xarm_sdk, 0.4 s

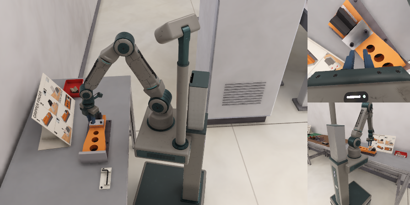R 460 78 129, 4 0 -100, -91 41 -4, 22. Base. Camera -200 1219 1356, 18 -73 -66, -98 -21 -4
arm.set_servo_cartesian([460.3, 77.8, 129.3, -177.8, 1.2, -114.2])
arm.set_gripper_position(172)
base.move(0.0, 0.0, 0.0)

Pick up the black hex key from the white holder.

arm.set_servo_cartesian([427.0, 127.3, 130.0, -171.8, -1.3, -69.5])
